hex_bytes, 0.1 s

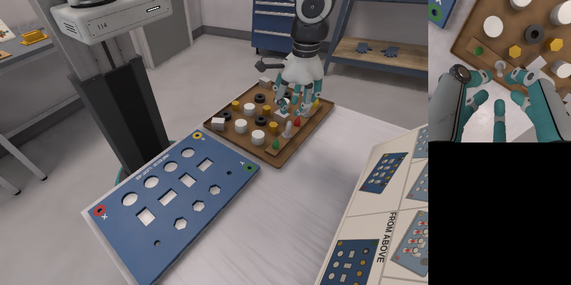R 189 379 500, -1 100 0, 86 1 50, 39, tips 0 -31 147, 25 -8 147, 15 21 147, -15 21 147, -25 -8 147. Camera 513, -6 71 70, 100 8 0

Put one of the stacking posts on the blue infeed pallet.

7F780D86B800800800DEF8008877D17678267B979E7817B785F7847B78998267B9
